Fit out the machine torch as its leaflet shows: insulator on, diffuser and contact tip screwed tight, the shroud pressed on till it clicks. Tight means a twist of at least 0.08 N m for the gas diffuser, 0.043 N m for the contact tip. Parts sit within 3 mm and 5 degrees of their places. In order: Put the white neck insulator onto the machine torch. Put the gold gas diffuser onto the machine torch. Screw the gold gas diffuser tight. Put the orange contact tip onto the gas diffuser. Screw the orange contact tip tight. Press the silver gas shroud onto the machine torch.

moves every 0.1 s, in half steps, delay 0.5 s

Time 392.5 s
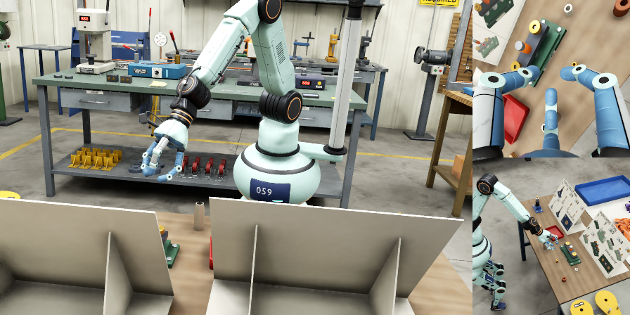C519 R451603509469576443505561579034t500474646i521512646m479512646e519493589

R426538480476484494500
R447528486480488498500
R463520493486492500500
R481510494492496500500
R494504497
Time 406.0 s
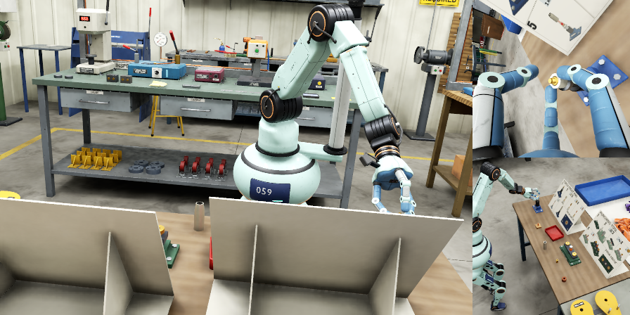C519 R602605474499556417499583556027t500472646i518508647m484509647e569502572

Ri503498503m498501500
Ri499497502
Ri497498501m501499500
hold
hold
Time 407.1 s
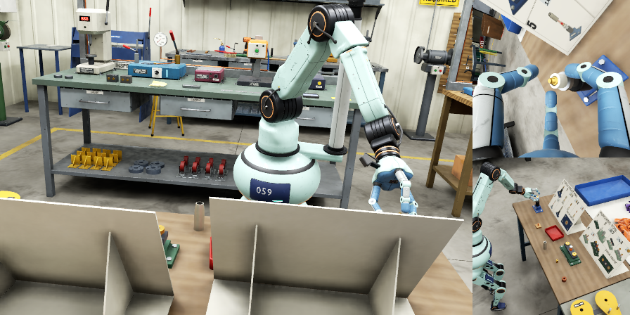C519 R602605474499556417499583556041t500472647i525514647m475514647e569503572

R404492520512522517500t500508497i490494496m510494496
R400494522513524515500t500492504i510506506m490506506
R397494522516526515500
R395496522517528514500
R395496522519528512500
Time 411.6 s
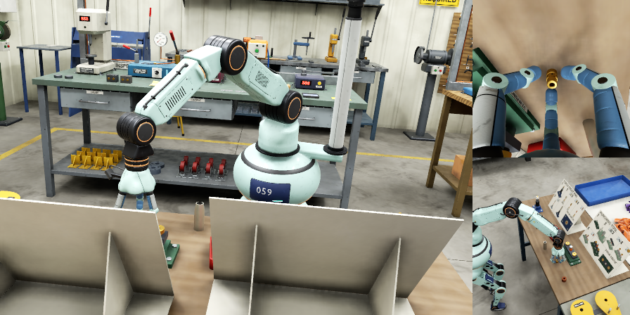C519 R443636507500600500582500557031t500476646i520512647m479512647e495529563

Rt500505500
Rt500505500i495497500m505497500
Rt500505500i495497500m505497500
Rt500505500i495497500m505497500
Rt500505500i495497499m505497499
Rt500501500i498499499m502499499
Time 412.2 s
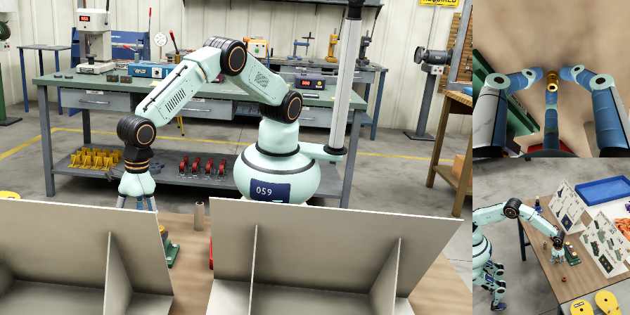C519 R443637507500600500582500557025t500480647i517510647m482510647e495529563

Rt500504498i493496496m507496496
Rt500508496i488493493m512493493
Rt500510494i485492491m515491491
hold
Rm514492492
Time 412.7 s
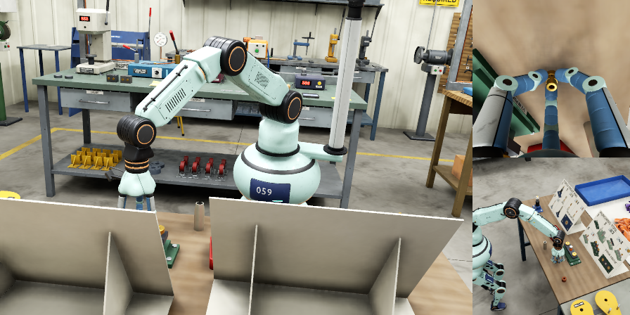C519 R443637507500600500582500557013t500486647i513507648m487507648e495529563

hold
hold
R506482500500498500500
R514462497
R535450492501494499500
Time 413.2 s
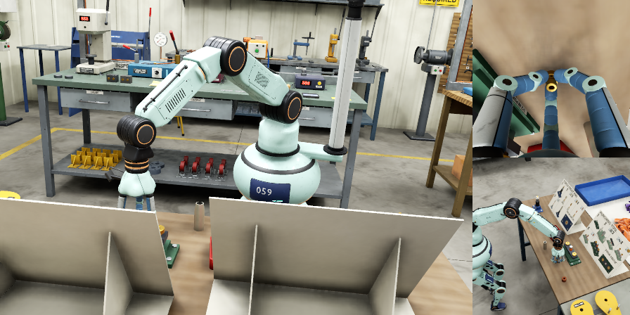C519 R443637507500600500582500557010t500487646i512506646m488506647e495529563

R558444488501490499500
R572440485503488500500
R579434483503486500500
R579434483501486499500
R579432483500486500500
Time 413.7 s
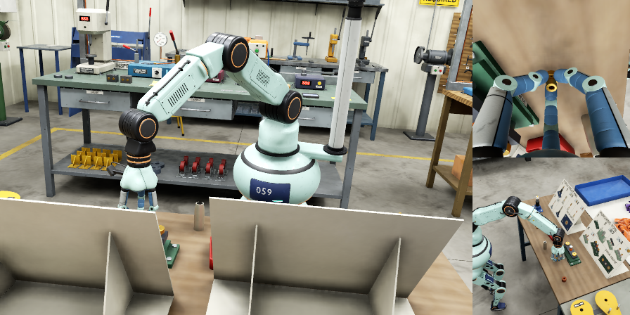C519 R446631507500600500581500558010t500487646i512506646m488506647e496527564

R579432483500484500500
R582434483499484499500
R586440482499484499500
R589448482500484500500
R593456480501482499500
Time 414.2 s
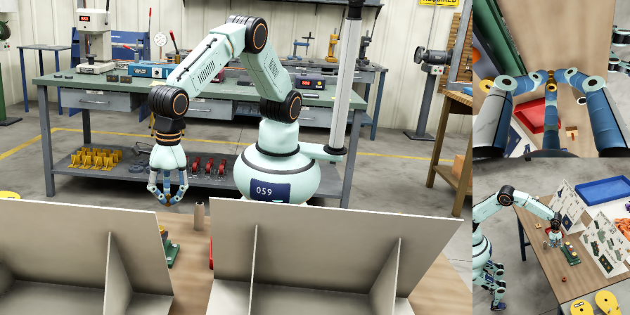C519 R466614503500600501574500568010t500487646i512506646m488506647e509514566

R594466479501480499500
R597474478503478497500
R600482478503478497500
R600492478503478497500
R600498478503478497500
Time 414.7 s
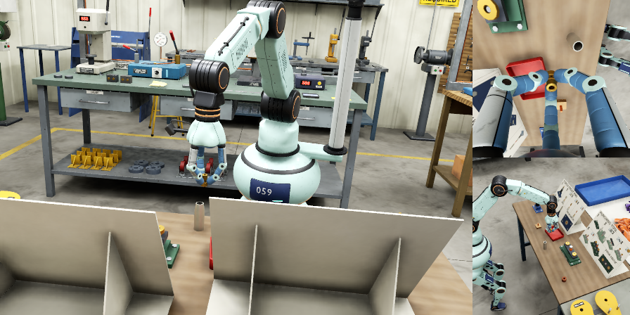C519 R489598498499600500562501578010t500487646i512506646m488506647e522503571

R601500477503478497500
R604500477504478498500t500509496i485494492
R603500478504478498500
R603502478503480497500
R603502478500480497500
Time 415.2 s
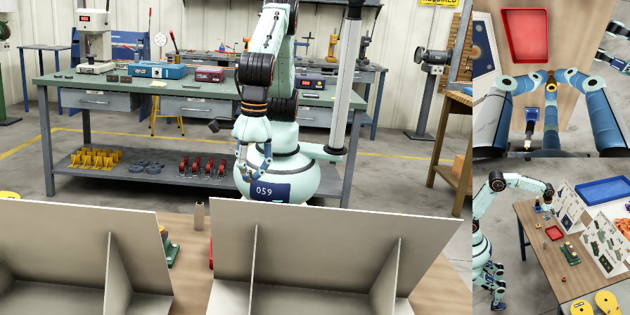C519 R516592492500600502545498589010t500487646i512506646m488506647e533500571

R601502477500480497500
R601502477501480499500
R601504477500480500500
R603504478499480499500
R601504480497482497500
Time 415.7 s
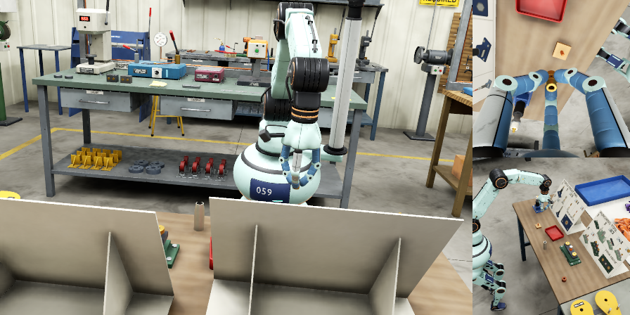C519 R545593486500600505526495597010t500487646i511506646m488506647e543503566

R603506478496484499500
R597506478496484499500
R589504482496486499500
R579504483496488499500
R559504487496492499500
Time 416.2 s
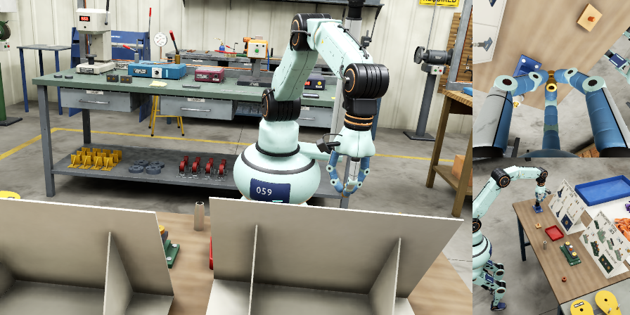C519 R573594480499600505506495600010t500487646i511506646m488506647e554509560

R541502492496494499500
R520500497i486494492m515493491
hold
hold
hold
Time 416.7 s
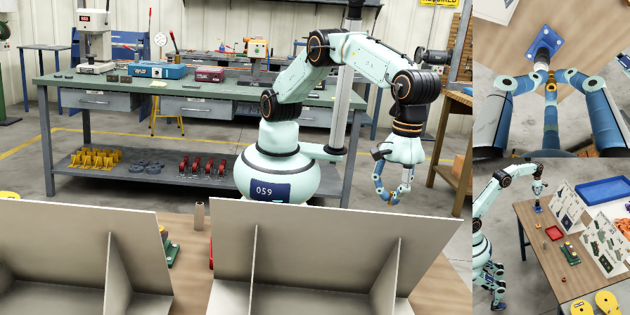C519 R598595475499600502493498600010t500487646i511506646m488506647e567519555

R499506499
R498514496
R498516496
R498512496
R500510497
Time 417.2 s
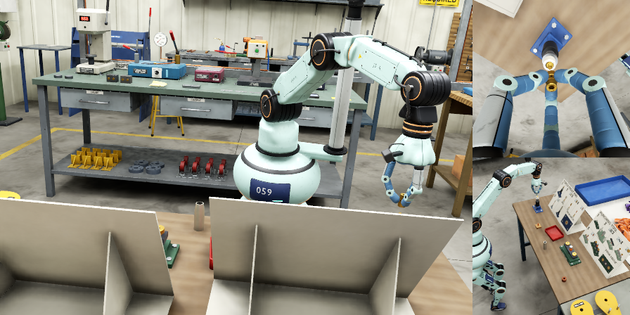C519 R602595474499600500491500600010t500487646i511506646m488507646e570521554

R500508497
R500508500
R500508500
R500508500
R500506500
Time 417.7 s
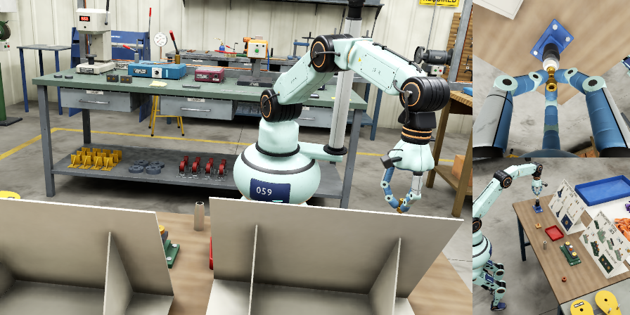C519 R601598473500600500491500600010t500487646i511506646m488507646e570522553

R500504500
hold
hold
R500502500500546500500
R500502500500590500500
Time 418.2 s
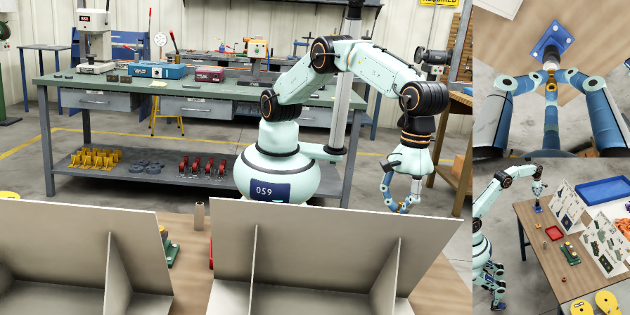C519 R601600473500600500492500600010t500487646i511506646m488507646e570523553

R500502500500608500500
R500502500500608500500t500509495m513492492
R500502500500608500500
R500502500500608500500
R500502500500608500500
R500502500500608500500
R499502499500608500500
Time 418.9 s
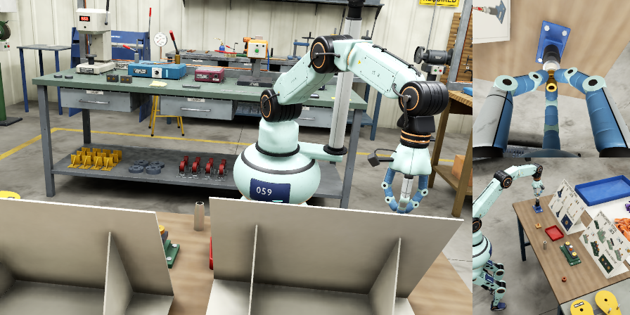C519 R601600473500600500553500585010t500487646i512506646m489507646e570523553

R499502499500608500500
R500502500500608500500
R500502500500608500500
R500502500500610500500
R499502499500608500500
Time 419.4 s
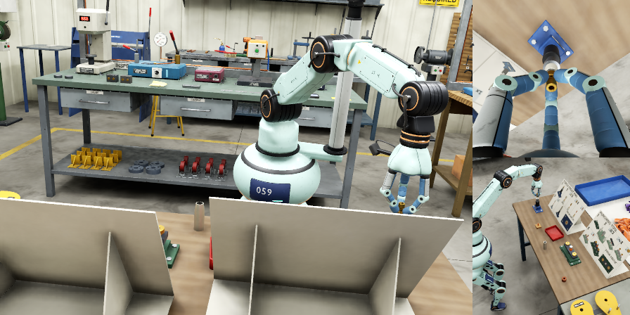C519 R601600473500600500600500509010t500487645i512506646m488507646e570522553

R499502499500608500500
R500502500500608500500
R500502500500610500500
R500502500500608500500
R500502500500608500500
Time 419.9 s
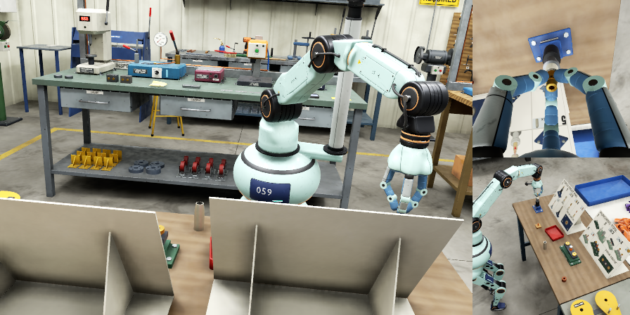C519 R601601473500600500558500419010t500488645i512506646m488507646e570522553

R500502500500608500500
R500502500500610500500
R500502500500610500500i485496493m513492493
R500502500500606500500
R500502500500608500500
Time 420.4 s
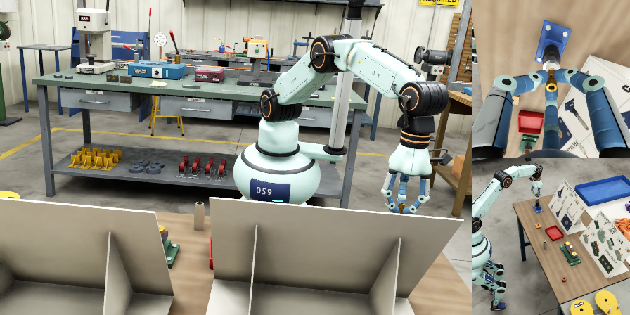C519 R601601473500600500461500408010t500487645i512506646m489507646e570522553

R500502500500608500500
R500502500500606500500
R500502500500608500500
R500502500500602500500
R500502500500562500500
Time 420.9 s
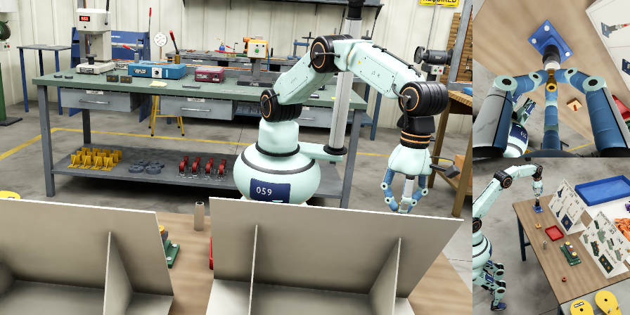C519 R601601473500600500401500486010t500487645i512506646m488507646e570523553

R501502501500522500500
hold
hold
R500502500t500507497i489496495m510493495
Rt500502499i496499499m503498499
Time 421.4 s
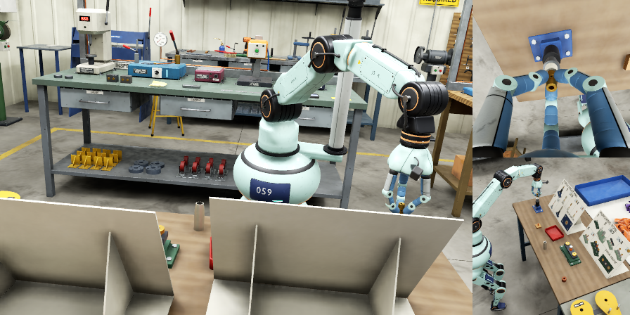C519 R601601473500600500435500576010t500487645i511506646m488507646e570523553

R500502500501496499500t500499500i501501500m499501500
R500502500501486499500t500497500i503502500m497502500
R500502500500452500500t500495500i504503500m496503500
R500502500500414500500t500494500i506504500m495503500
R500500500500396500500i504503500
R500500500499390499500t500498501i502501500m498501500
R500500500499390499500
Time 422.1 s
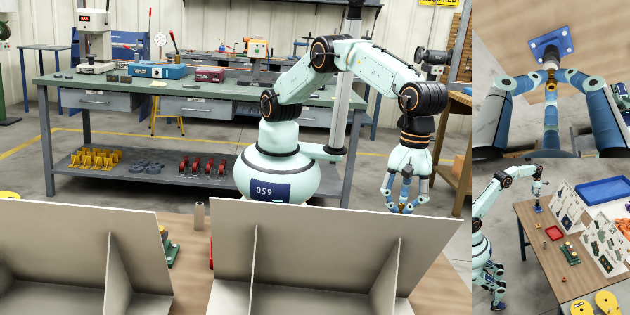C519 R601601473500600500442500582012t500486646i512506647m487507647e570523553

R499500501500392500500
R500500500500390500500
R500500500499390499500
R500500500499388499500
R500500500500392500500
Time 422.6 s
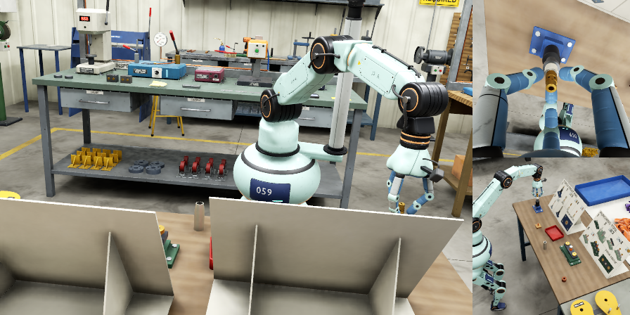C519 R601601473500600500402500519025t500480646i518510647m482510647e570523553

R500500500500390500500
R500500500500390500500
R500500500500390500500
R500500500500392500500
R500500500499390499500
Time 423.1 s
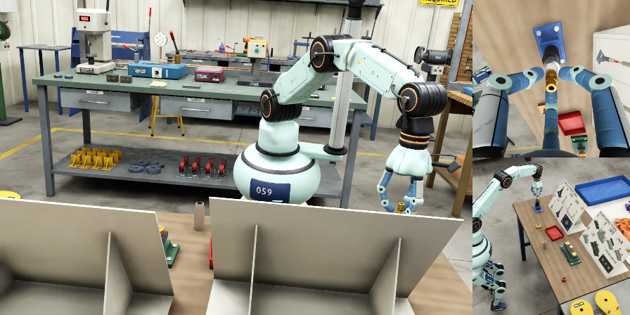C519 R601601473501600500433500425025t500480647i518510647m482510647e569522553

R500500500499390499500
R500500500499388501500
R500500500499390501500
R500500500500390500500
R500500500500390500500
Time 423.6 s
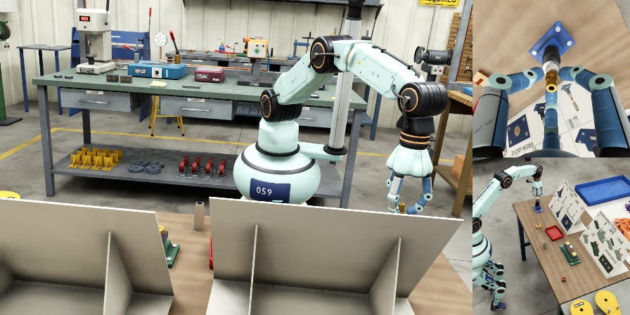C519 R601601473500600500531500405025t500480647i518510647m482510647e570523553

R500500500500392500500
R500500500500390500500
R500500500500390500500
R500500500500392500500
R500500500499390499500
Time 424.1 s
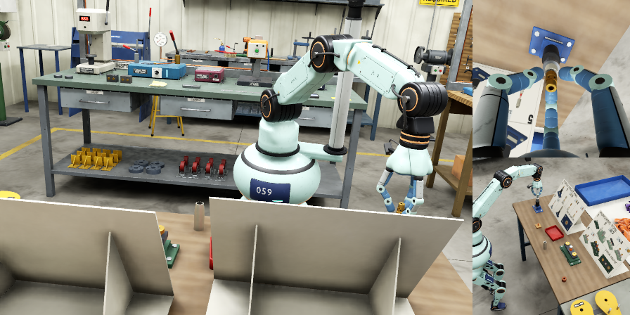C519 R601601473500600500598500480025t500480647i518510647m482510647e570522553

R500500500499390499500
R500500500499390501500
R500500500499398501500
R500500500500438500500
hold
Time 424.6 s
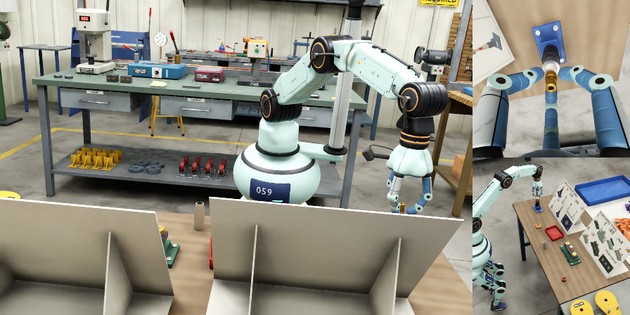C519 R601601473500600500559499581025t500480647i518510647m482510647e570523553

hold
R500500500500500500500
hold
Rt500506500i496498500m505497500
hold
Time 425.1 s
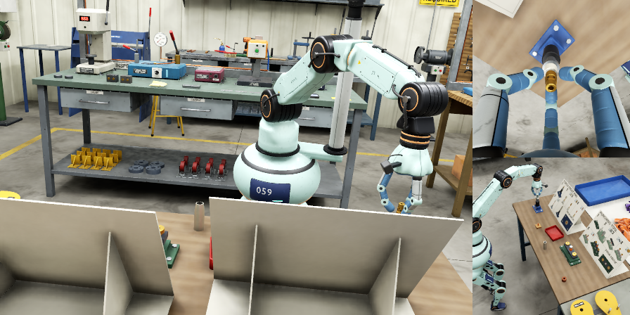C519 R601601473500600500484500599025t500480647i518510647m482510647e570523553

Rt500506500i496498500
Rt500506500i495497500m505497500
Rt500500499m505497500
Ri495497500m501500500
Rt500505498i497498498m504497497
Rt500510497i493497496m508495495
Rt500511496i491496494m510494494
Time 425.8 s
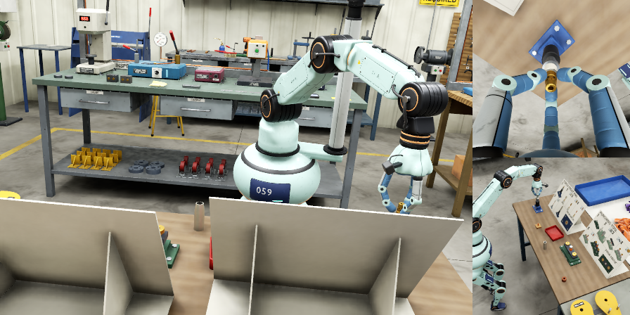C519 R601601473500600500483500599016t500485647i514508647m486508647e570523553

Rt500508497i493496496m509495496
R500500500500508500500t500508496i492495495m510494494
R500500500500546500500t500509496i491494495m511493494
R500502500500588500500t500508496i492495495m509494494
R500500500500604500500t500507497m508494496
R500500500500610500500t500508497i490496495m509493495
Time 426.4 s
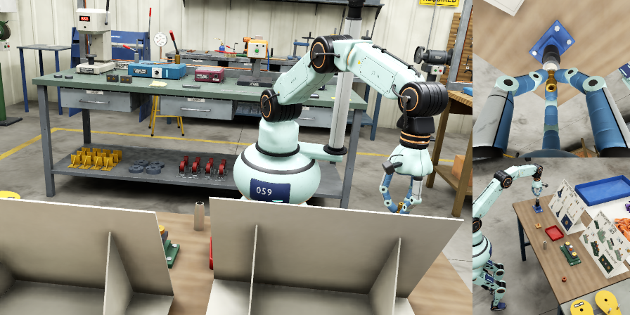C519 R601601473500600500483500599011t500487647i512507647m488507647e570523553

R500500500501612499500t500509496i489495494m510492494
R500500500501610499500
R500502500501610501500
R500502500501610501500i488495494m510491494
R500500500500608500500
